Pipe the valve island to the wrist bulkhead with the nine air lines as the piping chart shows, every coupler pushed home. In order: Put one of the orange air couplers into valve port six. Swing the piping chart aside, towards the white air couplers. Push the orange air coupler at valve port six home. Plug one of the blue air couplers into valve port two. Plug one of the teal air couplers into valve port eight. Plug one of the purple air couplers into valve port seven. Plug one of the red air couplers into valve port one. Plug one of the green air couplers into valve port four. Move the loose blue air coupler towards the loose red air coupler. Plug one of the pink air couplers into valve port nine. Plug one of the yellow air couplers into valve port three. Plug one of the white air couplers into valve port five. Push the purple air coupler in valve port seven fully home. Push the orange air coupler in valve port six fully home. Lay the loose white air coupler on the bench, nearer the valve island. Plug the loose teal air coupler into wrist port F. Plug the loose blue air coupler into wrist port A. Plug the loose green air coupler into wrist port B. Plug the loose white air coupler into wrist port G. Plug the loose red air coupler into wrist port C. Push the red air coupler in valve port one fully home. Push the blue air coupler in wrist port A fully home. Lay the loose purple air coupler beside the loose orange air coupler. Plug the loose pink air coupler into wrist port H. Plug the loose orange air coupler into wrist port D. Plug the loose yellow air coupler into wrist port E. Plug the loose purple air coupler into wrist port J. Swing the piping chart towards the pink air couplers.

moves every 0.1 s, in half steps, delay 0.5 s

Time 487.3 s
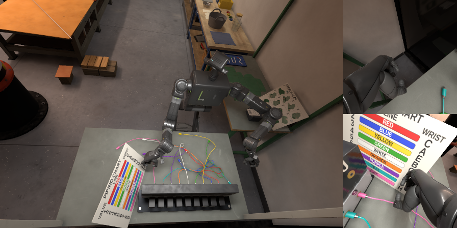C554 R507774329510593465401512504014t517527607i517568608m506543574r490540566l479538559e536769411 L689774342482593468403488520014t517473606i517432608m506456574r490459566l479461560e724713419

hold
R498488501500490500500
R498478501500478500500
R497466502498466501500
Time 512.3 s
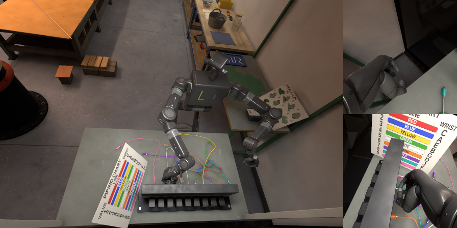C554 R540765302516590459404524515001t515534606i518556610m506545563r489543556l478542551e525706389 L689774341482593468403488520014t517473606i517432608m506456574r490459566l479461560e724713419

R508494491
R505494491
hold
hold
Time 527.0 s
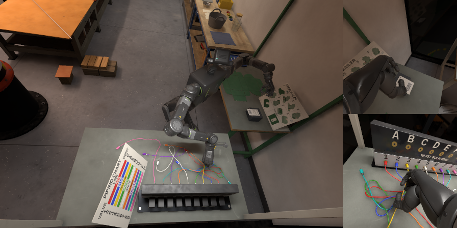C554 R619781343534593488467500405013t517527606i517567608m506543574r490540566l478539560e536710373 L736724483478593471421500561014t517473606i517432608m506456574r490459566l479461560e707711582

R591496452500540500500e638506492
R587502453500538500500e630516504
R583504453500538500500e628518516
R573526459500538500500
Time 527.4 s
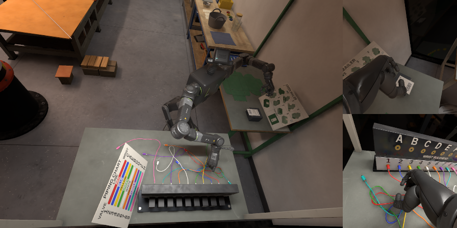C554 R628781337532593483454500411013t517527606i517567608m506543574r490540566l478539560e547710369 L735724483478593471421501561014t517473606i517432608m506456574r490459566l479461560e707711582

R557546469498536500500
R530556483498528500500
R510552494498520500500
R496534498
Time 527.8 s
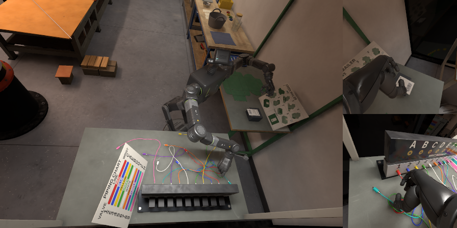C554 R646780327527593476433500426014t517527606i517567608m506543574r490540566l478539560e573712367 L736724482478593471421500561014t517473606i517432608m506456574r490459566l479461560e708711581

hold
hold
hold
hold
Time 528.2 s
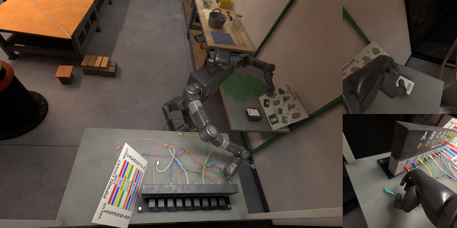C554 R656789322520594471418500443014t517527606i517567608m506543574r490540566l478539560e595719373 L736725482478593471421500561014t517473606i517432608m506456574r490459566l479461560e707711582

hold
hold
R496498500
hold
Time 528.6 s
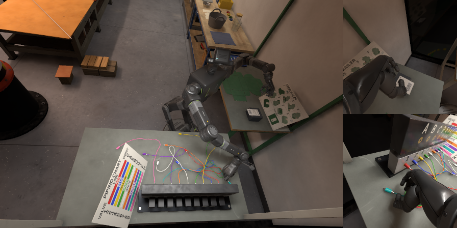C554 R656792322520593470417500445014t517527606i517567608m506543574r490540566l478539560e598722374 L736724482478593471421500561014t517473606i517432608m506456574r490459566l479461560e707711582

hold
hold
R504508488
R510520476500502498500
R515534470
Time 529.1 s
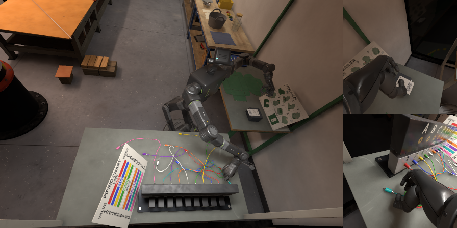C554 R656792322520593470417500445014t517527606i517567608m506543574r490540566l478539560e598722374 L736725482478593471421500561014t517473606i517432608m506456574r490459566l479461560e707711582

R517538470
R510536480
R504530490
R500522496
R498516498
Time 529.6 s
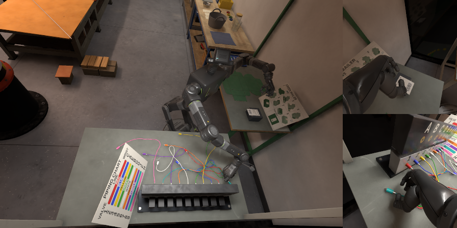C554 R657794319520593470416500445014t517527606i517567608m506543574r490540566l478539560e600724376 L736724483478593471421500561014t517473606i517432608m506456574r490459566l479461560e707711582

hold
hold
hold
Rt500505500i500495500
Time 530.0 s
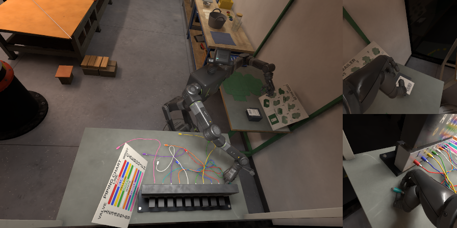C554 R660801315520593470416500445014t517527606i517567608m506543574r490540566l478539560e607730381 L736725482478593471421500561014t517473606i517432608m506456574r490459566l479461560e707711582

R498500500
Ri500495500
Ri500495500
Ri500495500
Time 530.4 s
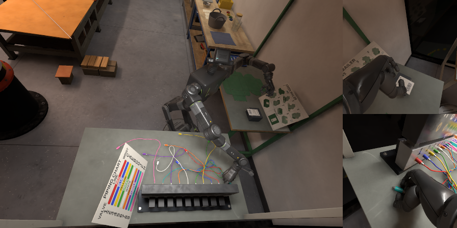C554 R660803315520593470416500445013t517527606i517567608m506543574r490540566l478539560e608732382 L736724482478593471421500561014t517473606i517432608m506456574r490459566l479461560e707711582

Rt500502500i500495500
Rt500503500i500495500
Rt500502499i500498499
Rt501508496i502493495m500500498r500500498l501500498
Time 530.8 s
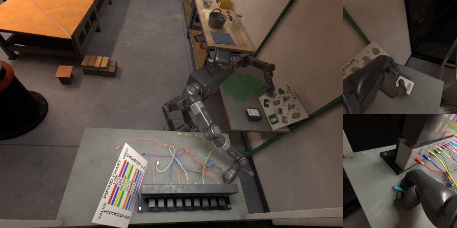C554 R660803315520593470416500445007t517531606i518563608m506543574r490540566l478539560e608732382 L736724482478593471421500561014t517473606i517432608m506456574r490459566l479461560e707711582

R498502500t502513493i503487492m500500497r500500497
R498498500t501510495i502490494m500500497r500500497l501500497
R496492500t501504498i501495498m500500497r500500497
R496484500m500500497r500500497l501500497
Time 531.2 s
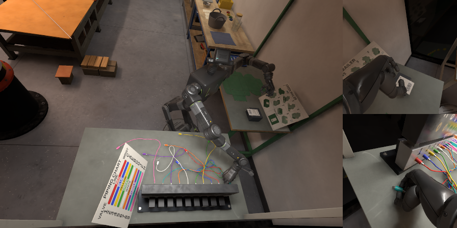C554 R660803315520593470416500445003t517532606i518558608m506543574r490540566l478539560e608732382 L736724483478593471421500561014t517473606i517432608m506456574r490459566l479461560e707711582

R498474500m500500497r500500497
R498464500m500500497r500500497l500500498
R498458500i501494497m500500497r500501497l500500498e490468486
R498464500
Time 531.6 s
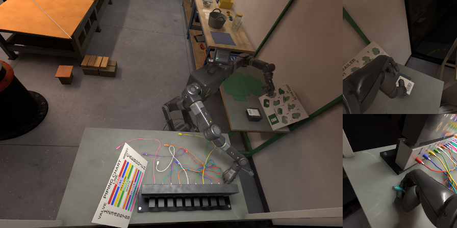C554 R660804315520593470416500445001t518534605i519557607m506543571r490540563l479539557e608732382 L736725482478593471421500561014t517473606i517432608m506456574r490459566l479461560e707711582

R498478500m500500497r500501498l500501498
hold
hold
R498498500m500502499r499501499l500501499
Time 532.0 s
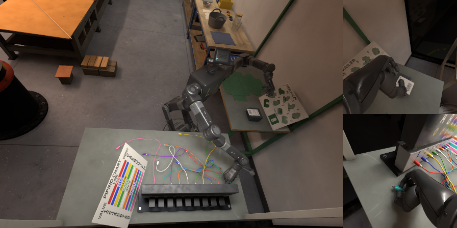C554 R660800315520593470416500445001t518534606i519558608m507543567r490540560l479539554e606729380 L736725482478593471421500561014t517473606i517432608m506456574r490459566l479461560e707711582

hold
R498492500
R498470500502504498500
R494442500504508494500
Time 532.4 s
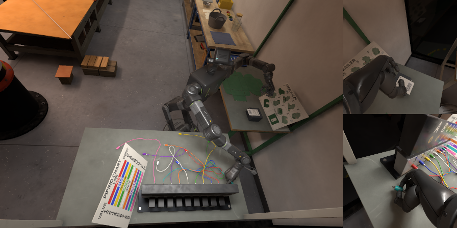C554 R660795315520593470416500445001t518534606i518558608m507543563r490541557l479540552e605726379 L736725482478593471421500561014t517473606i517432608m506456574r490459566l479461560e707711582

R468424501506514490500
R438424505508518488500
R408440506508518488500t500505497i502493496r500501499l500501500
R394460508506518488500t500507496i502492495e387466462
R384474508506518490500t500508495i502490494e376472474
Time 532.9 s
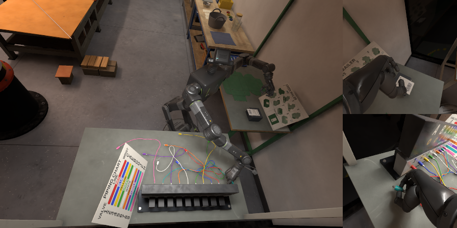C554 R660792315520593470415501447002t518534606i518558608m507545563r490542556l478541551e605725378 L736725482478593471421500561014t517473606i517432608m506456574r490459566l479461560e707711582

R384478510506516490500t500510495i501489494e380480482
R382478510506516488500t501511494i501488493e380484490
R382484510506516488500t502513493i503487492
R382480508506516488500
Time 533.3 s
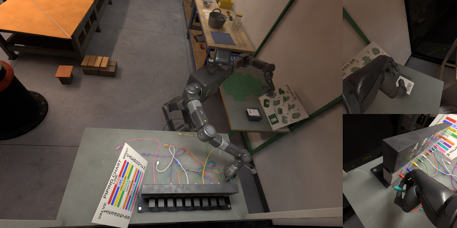C554 R648779316524593472411510457002t518534606i519558607m507545563r490542556l478542551e591716371 L736724482478593471421500561014t517473606i517432608m506456574r490459566l479461560e707711582

R384480510506516488500t502515492i502485491
R386480510504516488500i503485492
R384480510504516490500t501511495i502488494
R386480508504516490500t500506498i501493497m500500499
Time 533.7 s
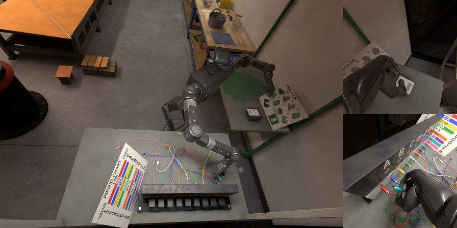C554 R625775318528592472407518467001t517535605i521557607m507545563r490543556l478542551e567712367 L736725482478593471421500561014t517473606i517432608m506456574r490459566l479461560e707711582

R386480508504516488500t501506497
R386482510502516488500
R386482508502516488500t502507496m500500501
R388482508502516490500
